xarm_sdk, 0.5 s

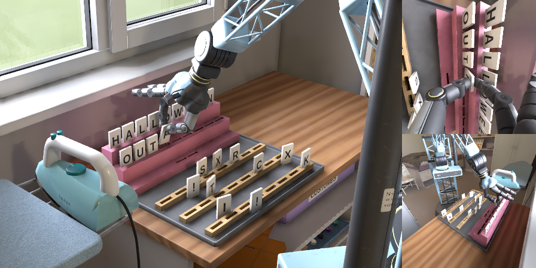R 816 323 135, 34 36 -87, 71 51 49, 1, tips 0 -8 175, 30 127 155, 0 17 180, -30 127 155. Camera -621 545 823, 88 -19 -44, -20 -98 2
arm.set_servo_cartesian([815.8, 323.3, 134.8, 150.6, -4.5, 128.2])
arm.set_gripper_position(8)
arm.move_thumb(0.0, -7.8, 175.1)
arm.move_index(30.3, 126.9, 154.9)
arm.move_middle(0.0, 16.9, 179.8)
arm.move_ring(-30.3, 126.9, 154.9)

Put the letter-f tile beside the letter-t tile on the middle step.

arm.set_servo_cartesian([816.6, 322.4, 128.8, 152.3, -4.0, 128.6])
arm.set_gripper_position(0)
arm.move_thumb(0.0, 1.7, 170.8)
arm.move_index(30.3, 127.5, 154.3)
arm.move_middle(0.0, 6.1, 176.2)
arm.move_ring(-30.3, 127.5, 154.3)
